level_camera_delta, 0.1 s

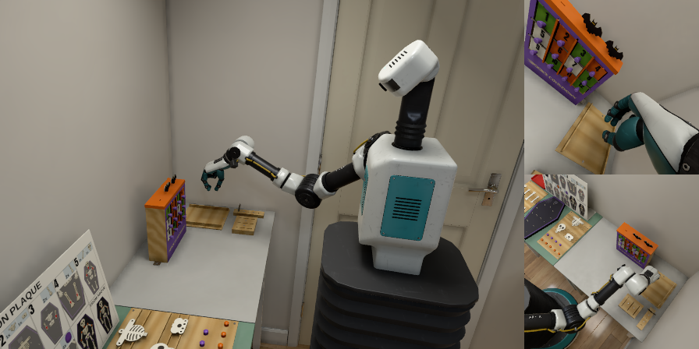R -164 651 1390, -7 99 13, -99 -8 8, 14, tips 15 32 125, 24 61 125, 7 62 125, -10 40 66, -21 39 59. Base. Camera 831, 2 39 92, 100 -5 0

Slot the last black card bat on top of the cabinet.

R534535536501500500501t500500500i500500500m500500500r500500500l500500500
